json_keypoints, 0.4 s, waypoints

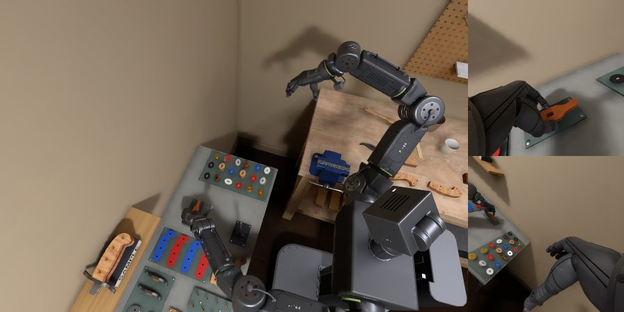R 340 -458 446, 0 0 -100, 100 0 0, 81, tips 13 -10 103, 18 89 104, 3 90 105, -11 90 102, -24 88 86. L 681 -71 30, 0 -42 -91, -100 9 -4, 12, tips 12 -21 104, 14 -54 105, 6 -38 52, -8 -35 47, -18 -35 43. Base. Camera 409 237 1122, 14 -50 -86, -97 -25 -1
{"right": {"points": [340.5, -458.1, 565.9, 289.9, -457.8, 446.1, 390.5, -457.8, 445.8], "thumb": [12.5, -10.4, 103.3], "index": [17.8, 89.0, 104.3], "middle": [3.3, 89.6, 105.3], "ring": [-10.6, 89.9, 102.2], "little": [-23.7, 87.8, 85.8]}, "left": {"points": [681.2, -19.8, 138.5, 664.8, -69.4, 29.2, 696.7, -72.2, 30.4], "thumb": [12.3, -21.5, 104.2], "index": [13.7, -54.5, 105.4], "middle": [5.6, -37.7, 52.4], "ring": [-8.3, -34.8, 47.4], "little": [-18.4, -34.6, 43.0]}, "base": [0.0, 0.0, 0.000]}

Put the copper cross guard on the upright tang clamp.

{"right": {"points": [339.8, -457.4, 566.3, 289.2, -457.2, 446.5, 389.8, -457.2, 446.2]}, "left": {"points": [607.7, -0.1, 215.5, 597.3, -50.2, 106.5, 617.3, -51.5, 107.0], "thumb": [14.7, -39.5, 99.0], "index": [15.4, -36.3, 99.3], "ring": [-8.3, -35.6, 46.5], "little": [-18.1, -34.6, 42.8]}, "base": [-0.1, -0.1, 0.000]}
